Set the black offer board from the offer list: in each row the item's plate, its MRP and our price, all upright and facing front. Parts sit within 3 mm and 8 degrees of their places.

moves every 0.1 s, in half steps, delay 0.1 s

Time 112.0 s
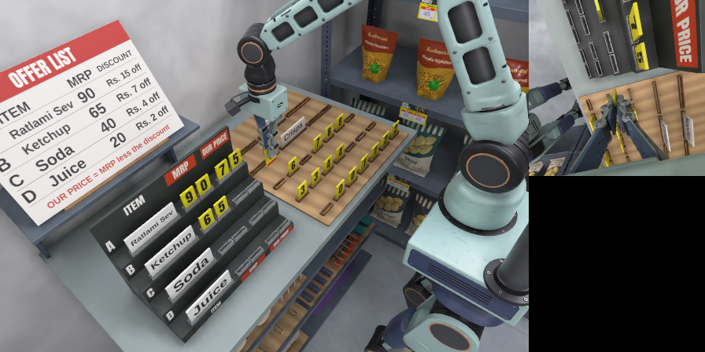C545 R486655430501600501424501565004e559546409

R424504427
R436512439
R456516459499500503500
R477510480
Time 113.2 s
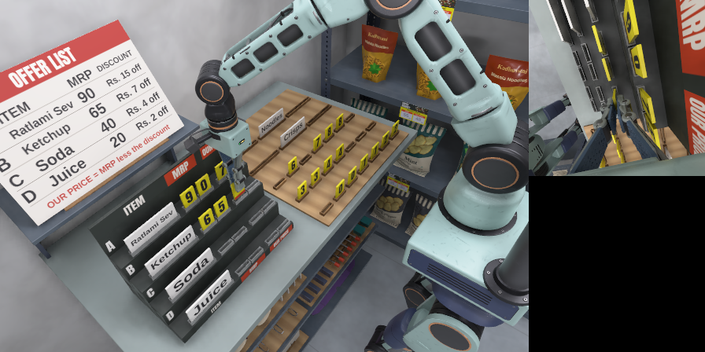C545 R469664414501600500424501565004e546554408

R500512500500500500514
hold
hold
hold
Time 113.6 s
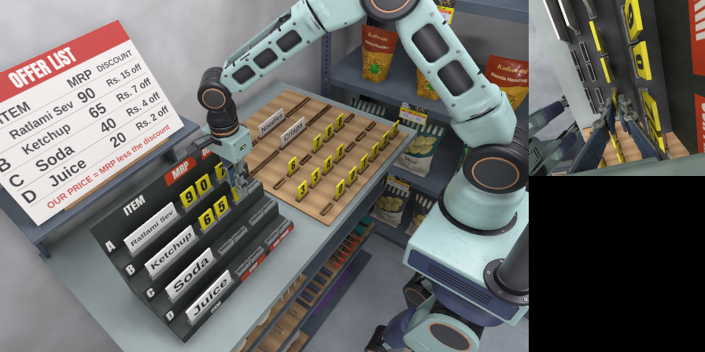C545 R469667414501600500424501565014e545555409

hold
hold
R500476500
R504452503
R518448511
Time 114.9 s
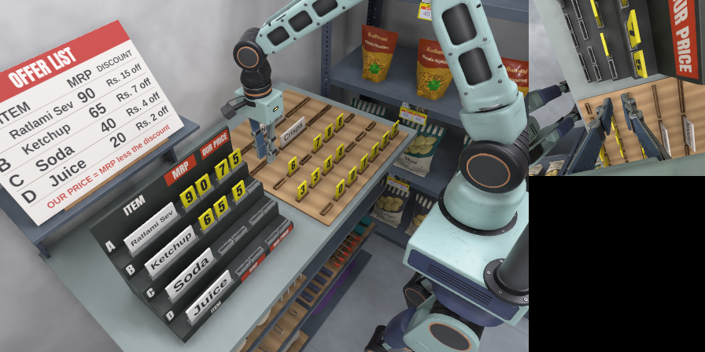C545 R491659438501600500424501565020e563546414

R562532586
R560532585
R560534587
R560534587
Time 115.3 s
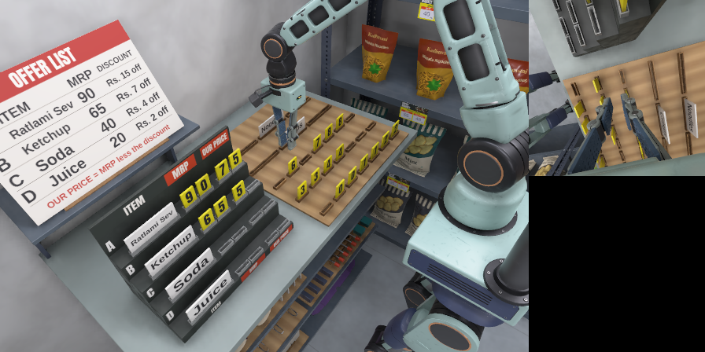C545 R505666457501600499424501565020e568548421

R559534587
R559536587
R559536587
R560536585
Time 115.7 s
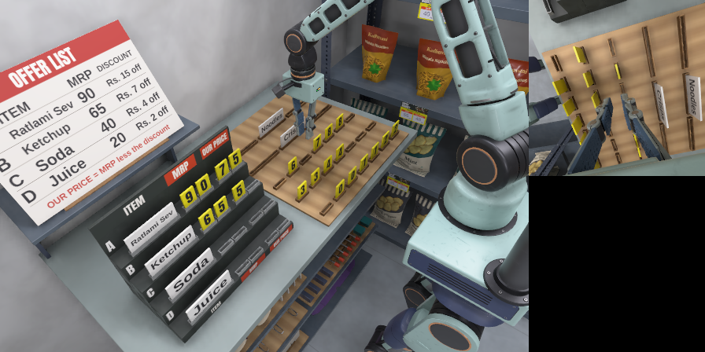C545 R518674476501600499424502565020e571553432

R560536585
R555536580
R550532574
R541528560
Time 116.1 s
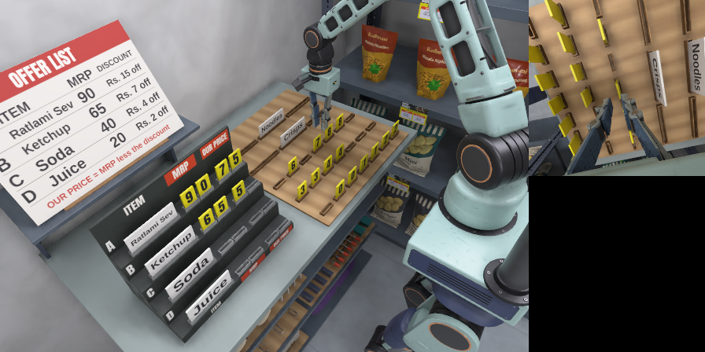C545 R529681492501600499424502565020e574558440

R532522545
R517512523
R505504506
hold
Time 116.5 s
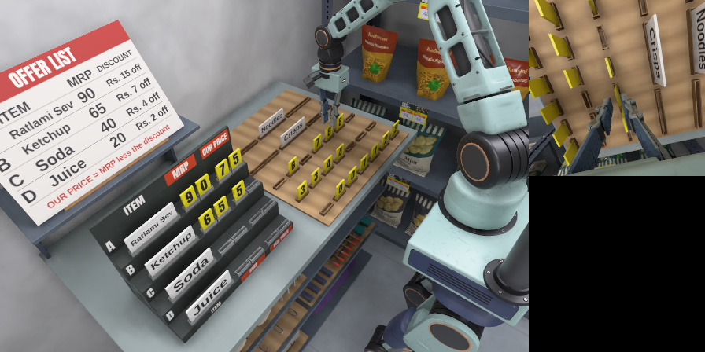C545 R537686502501600499424501565020e577563446

hold
R500524500
R500548500501498502500
R497550499
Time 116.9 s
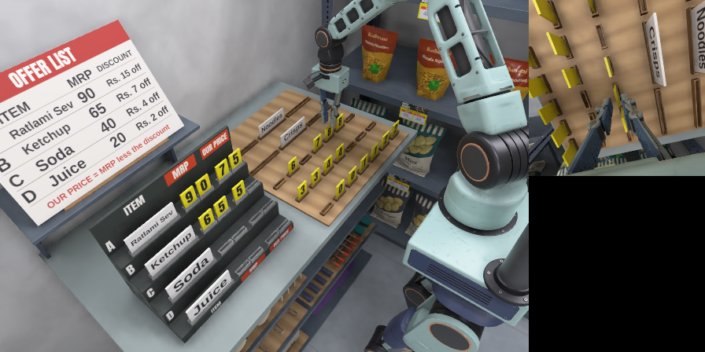C545 R537689502501600499424501565020e576565447

R500534500500500500480
R500518500
hold
R500502500
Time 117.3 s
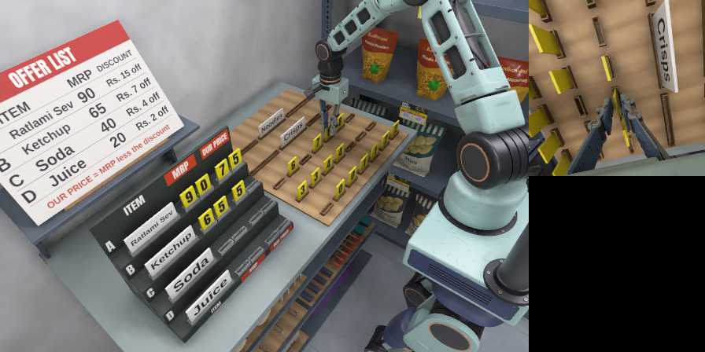C545 R537696502501600499424501564008e575568449

hold
hold
hold
hold
R500460500
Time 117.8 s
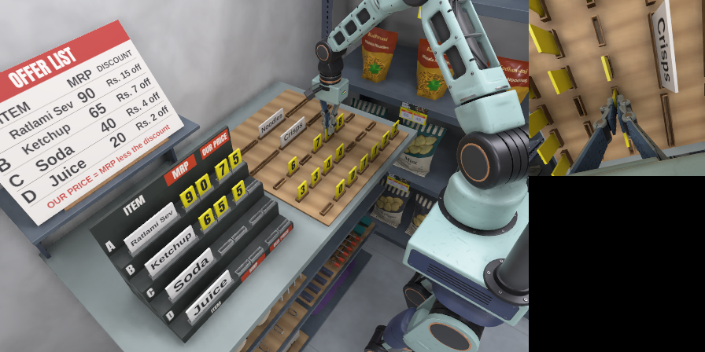C545 R537696502501600500424501564004e575568449

R499420498
R494404487
R485412476
R470424459
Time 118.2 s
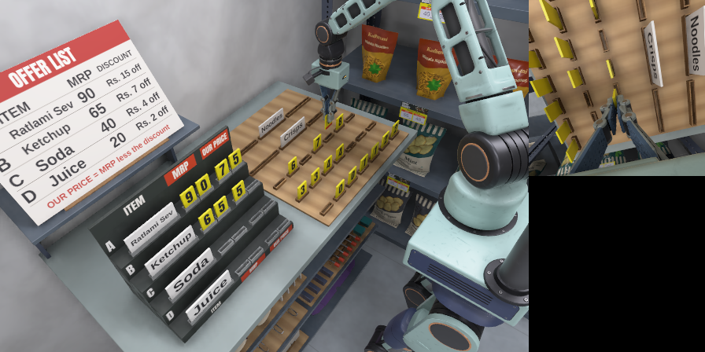C545 R535677500500600500424500565004e578558441

R459436442
R449448429
R441456422
R437464417
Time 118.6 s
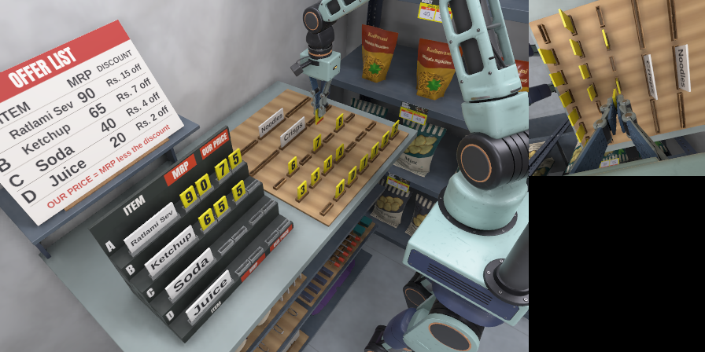C545 R526666487500600500424500565004e577552433

R436470415
R435474413
R435478413
R435482413
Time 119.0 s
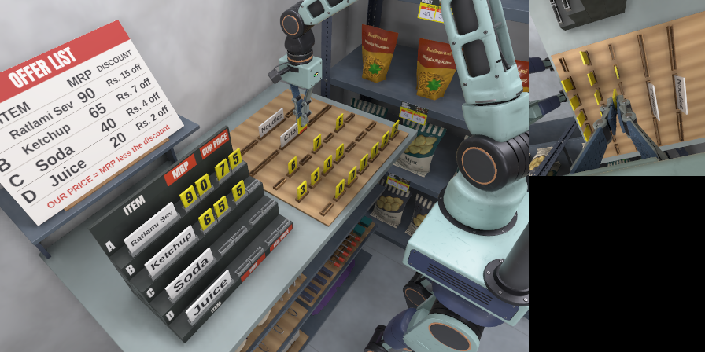C545 R511660469501600500424500565004e572547423

R433482412
R435484413
R434486411
R435490413
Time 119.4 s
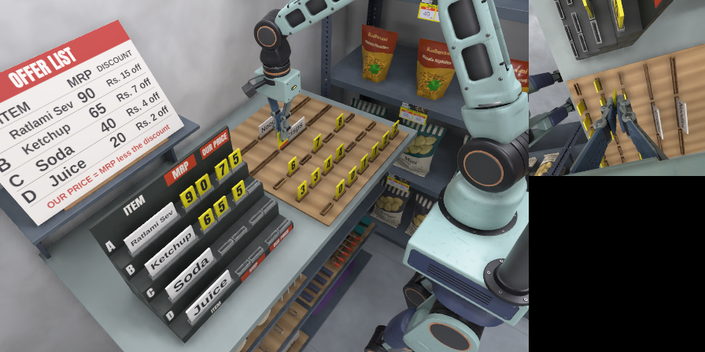C545 R497656449501600500424501565004e567545416

R436494415
R439498421499500503500
R446504428
R457510441
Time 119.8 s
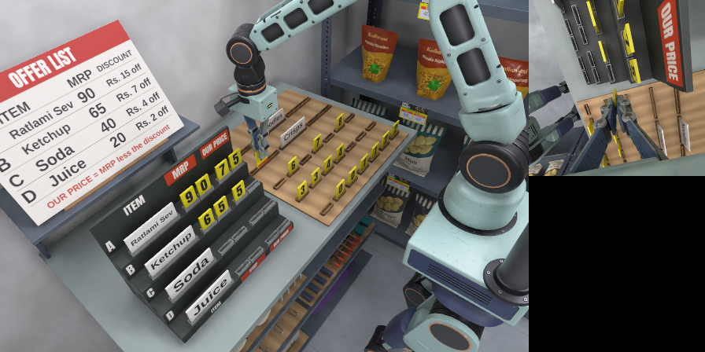C545 R481655429500600500424500565004e558547411

R466516456
R480512476
hold
hold
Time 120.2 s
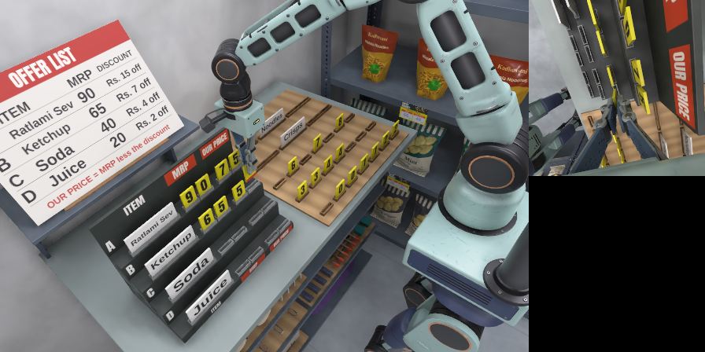C545 R477657423500600500424500565004e555549410

hold
R502522499499502498500
R502542499
R500540500
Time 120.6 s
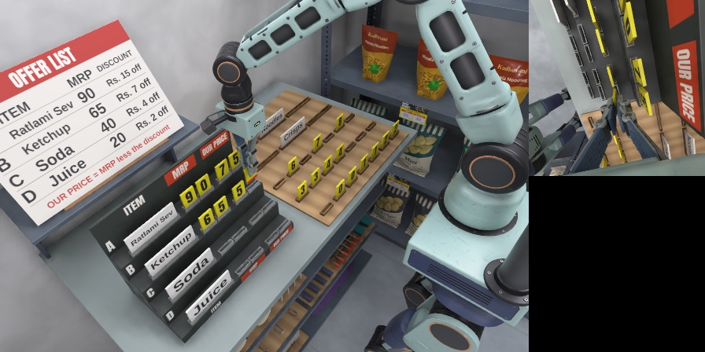C545 R477662423501600499424501565004e553550411

R500528500
R500518500
R500512500500500500514
hold
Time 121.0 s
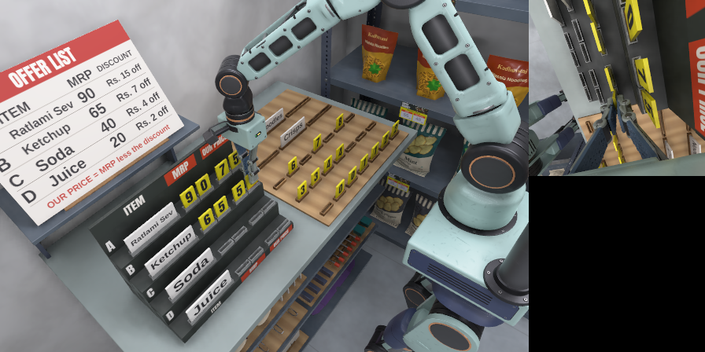C545 R477667423501600500424501565005e551552412

hold
hold
R500500500
hold
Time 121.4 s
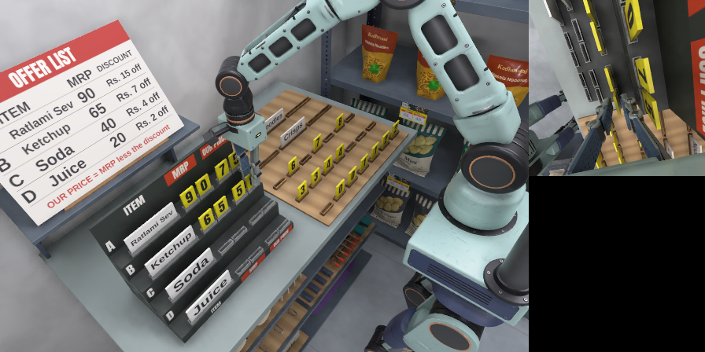C545 R477667423501600500424501565020e551552412

hold
hold
hold
R500476500
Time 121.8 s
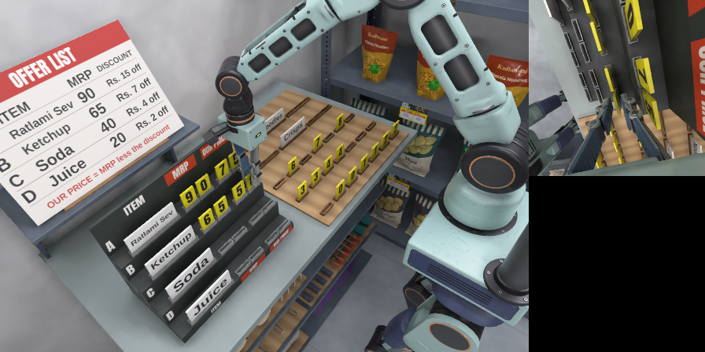C545 R477667423501600499424501565020e551552412

R504452503
R518448514
R534460526
R546478538
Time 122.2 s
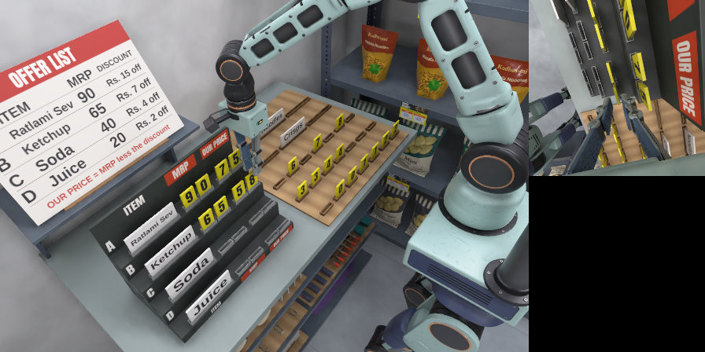C545 R480658425500600500424501565020e555549410

R556496544
R565516549
R571530553501500497500
R575542557
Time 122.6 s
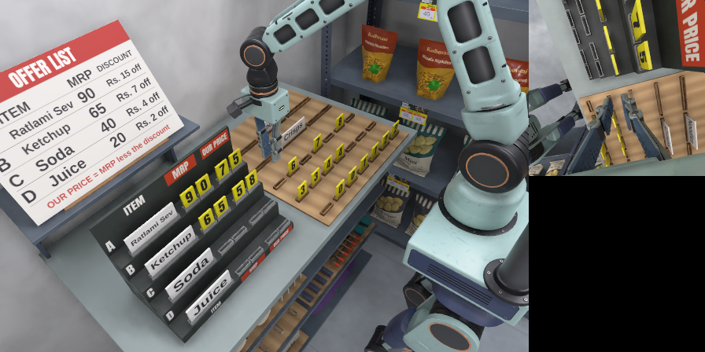C545 R495659437501600500424501565020e565544411

R576548559
R577552557
R577554557
R575556556
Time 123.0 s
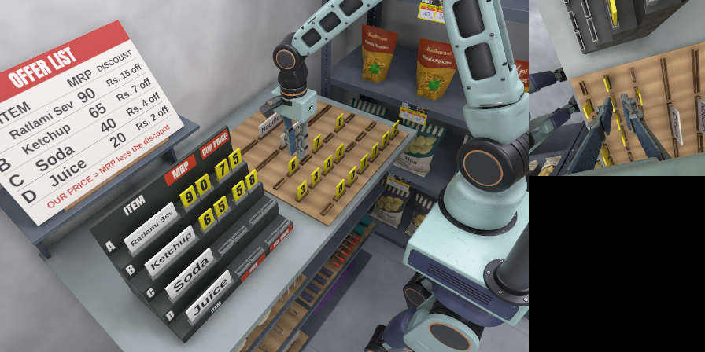C545 R512671449501600500424501565020e570544417

R571554553
R564550547
R558546544
R545536534
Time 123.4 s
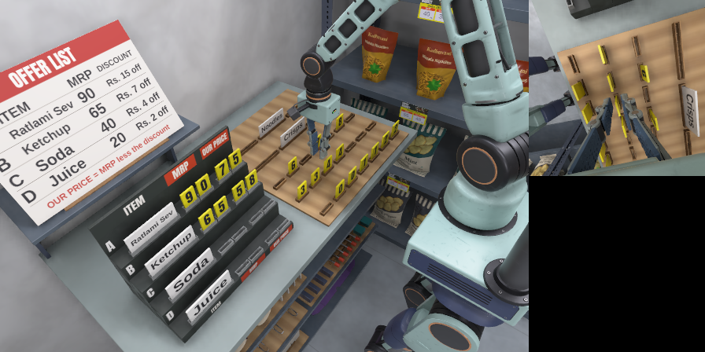C545 R525681459501600499424501565020e572547422

R534528526
R518514514
hold
R500500500
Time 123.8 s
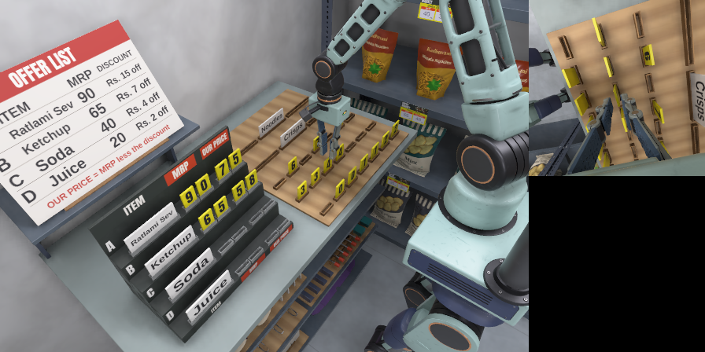C545 R531686464501600500424501565020e574549427

hold
R500504500500498500500
R499526498
R499546498501500502500
